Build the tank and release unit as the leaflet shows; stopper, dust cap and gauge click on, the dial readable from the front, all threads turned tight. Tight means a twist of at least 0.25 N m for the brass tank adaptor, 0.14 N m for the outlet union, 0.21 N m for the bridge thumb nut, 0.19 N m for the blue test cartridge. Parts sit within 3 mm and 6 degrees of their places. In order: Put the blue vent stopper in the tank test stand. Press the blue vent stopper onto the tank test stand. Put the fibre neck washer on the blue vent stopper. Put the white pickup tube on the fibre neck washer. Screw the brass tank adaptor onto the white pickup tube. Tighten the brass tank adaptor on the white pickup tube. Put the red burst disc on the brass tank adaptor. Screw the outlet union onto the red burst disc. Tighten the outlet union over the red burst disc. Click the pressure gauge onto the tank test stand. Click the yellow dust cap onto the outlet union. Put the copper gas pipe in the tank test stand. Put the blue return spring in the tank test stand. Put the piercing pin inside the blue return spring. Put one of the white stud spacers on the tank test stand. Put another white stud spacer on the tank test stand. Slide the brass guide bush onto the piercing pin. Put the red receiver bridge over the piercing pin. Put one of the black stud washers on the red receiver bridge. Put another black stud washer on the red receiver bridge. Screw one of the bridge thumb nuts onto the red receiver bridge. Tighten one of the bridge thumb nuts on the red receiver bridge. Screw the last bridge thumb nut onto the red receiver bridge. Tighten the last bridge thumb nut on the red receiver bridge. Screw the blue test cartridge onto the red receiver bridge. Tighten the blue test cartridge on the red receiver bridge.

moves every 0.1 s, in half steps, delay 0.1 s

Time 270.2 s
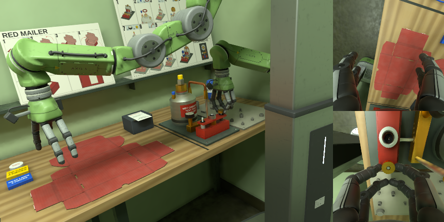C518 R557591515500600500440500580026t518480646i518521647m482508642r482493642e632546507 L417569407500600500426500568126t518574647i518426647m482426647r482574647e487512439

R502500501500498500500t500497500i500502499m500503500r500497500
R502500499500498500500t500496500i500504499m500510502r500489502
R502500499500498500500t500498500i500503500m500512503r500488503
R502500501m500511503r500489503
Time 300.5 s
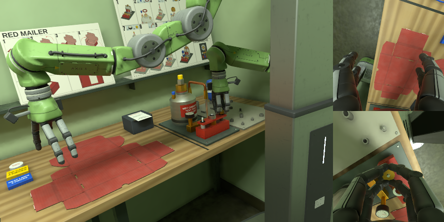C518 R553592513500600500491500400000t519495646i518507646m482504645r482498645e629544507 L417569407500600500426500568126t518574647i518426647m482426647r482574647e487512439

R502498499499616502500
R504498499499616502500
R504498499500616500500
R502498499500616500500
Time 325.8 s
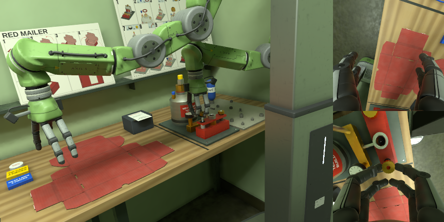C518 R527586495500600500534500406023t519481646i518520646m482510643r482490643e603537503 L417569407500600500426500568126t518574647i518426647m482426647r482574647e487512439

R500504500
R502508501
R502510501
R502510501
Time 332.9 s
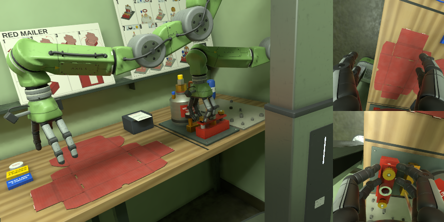C518 R531591496500600500428500569032t518476646i518524646m482524646r482476646e608531504 L417569407500600500426500568126t518574647i518426647m482426647r482574647e487512439

Rt500504500r500504500
R502498501500502500500t500504500i500496500m500495500r500504500
R502498499500502500500t500504500i500496500m500495500r500504500
R502500499500502500500t500504500i500496500m500496500r500504500
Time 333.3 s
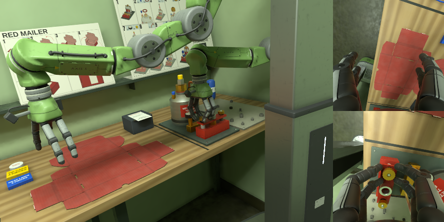C518 R531591496500600500429500570022t518482646i518519646m482518646r482481646e608531504 L417569407500600500426500568126t518574647i518426647m482426647r482574647e487512439

R502500501500502500500t500504500i500496500m500495500r500504500
R502500501500504500500t500504500i500496500m500495500r500504500
R502498501t500504500i500496500m500495500r500504500
Rt500504500i500496500m500495500r500504500
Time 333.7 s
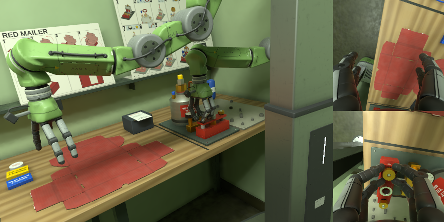C518 R531591496500600500430500571012t519487646i518514646m482512647r482486646e608531504 L417569407500600500426500568126t518574647i518426647m482426647r482574647e487512439

R502498501499502502500t500504500i500496500m500495500r500504500
Rt500504500i500496500m500495500r500504500
R502500499500510500500t500504500i500496500m500494499r500504500
R502500499500550500500t500504500i500496500r500504500
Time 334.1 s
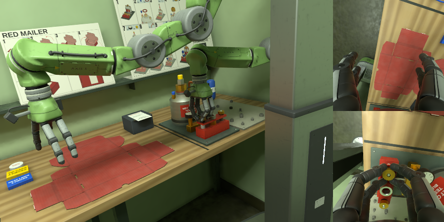C518 R531591497500600500432500574003t519491646i518511647m482509647r482490646e608531504 L417569407500600500426500568126t518574647i518426647m482426647r482574647e487512439

R502500499500594500500t500505500i500501500m500495499r500505500
R502500501500616500500t500502499i500497499m500495498r500503499
R502500501500620500500t500505497i500491496m500489495r500508496
R504500501500622500500t500509495i500485493m500484492r500513493
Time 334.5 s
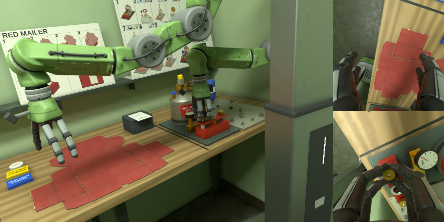C518 R531591497500600500499500600000t519493647i518509646m482507647r482493646e608533504 L417569407500600500426500568126t518574647i518426647m482426647r482574647e487512439

R502498499500622500500m500484492
R502498499500622500500t499509496i500487494r500513494
R502498499500622500500m500484493
R502498499500622500500
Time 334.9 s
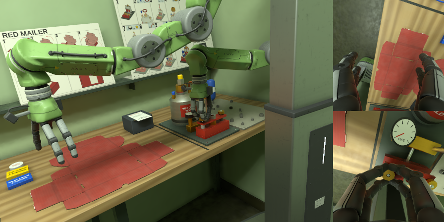C518 R531591497500600500575500566000t519494646i518506645m482506646r482494645e608535504 L417569407500600500426500568126t518574647i518426647m482426647r482574647e487512439

R502498499500620500500
R502498499500620500500t499509496
R502498499500622500500
R502498499500622500500
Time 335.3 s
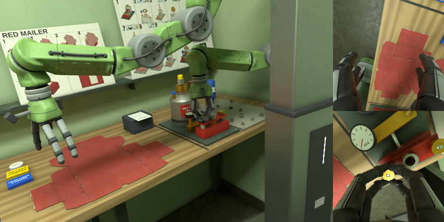C518 R531591497500600500599500486000t519494646i518506645m482506647r482494646e607537504 L417569407500600500426500568126t518574647i518426647m482426647r482574647e487512439

R502498499500622500500
R502498499500622500500
R502498499500622500500i500488495
R502498501500622500500
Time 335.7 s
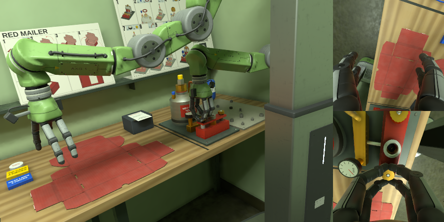C518 R531591496500600500554500416000t519494646i518506645m482505647r482494646e607538504 L417569407500600500426500568126t518574647i518426647m482426647r482574647e487512439

R504498501500622500500
R504498501500622500500i500488494
R504498499500620500500
R504498499500620500500m500484492
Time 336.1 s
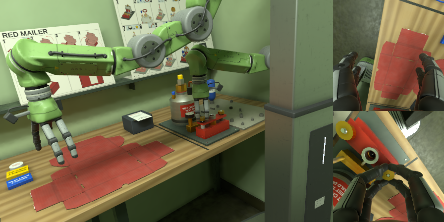C518 R530591497500600500471500404000t519494646i518506645m482506647r482494646e607540504 L417569407500600500426500568126t518574647i518426647m482426647r482574647e487512439

R504498499498622499500
R504498499498622499500
R504498499500622500500r500513494
R504498499500622500500
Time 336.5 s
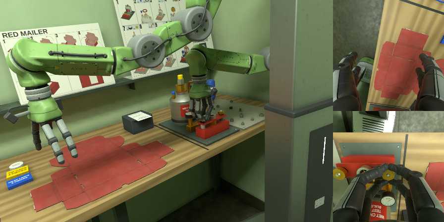C518 R530591497500600500409500459000t519494646i518506645m482506647r482494646e607541504 L417569407500600500426500568126t518574647i518426647m482426647r482574647e487512439

R504498499500622500500
R504498499500622500500
R504498499500614500500
R504498499500574500500
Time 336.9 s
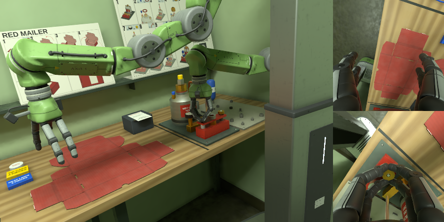C518 R530591497500600500409500542000t519494646i518506645m482506647r482494646e607541504 L417569407500600500426500568126t518574647i518426647m482426647r482574647e487512439

hold
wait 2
Rt499508496i500489495m500486493r500511495
R504498499499496502500t499501499i500498498m500496497r500503498
R504498499499494502500t499493500i500507500m500506499r500493500
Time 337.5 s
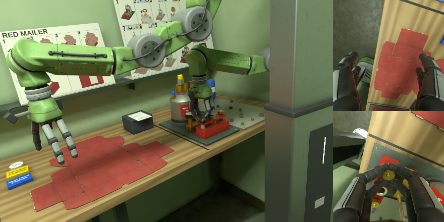C518 R530591497500600500415500553000t519494646i518506646m482506647r482494646e607542504 L417569407500600500426500568126t518574647i518426647m482426647r482574647e487512439

R502498499500486500500t499490501i500510501m500510500r500490501
R502498499500448500500t499490501i500510502m500510501r500489502
R502498499500406500500i500508501m500508500r500493501
R502500501500382500500t500499500i500502500m500503500r500498500
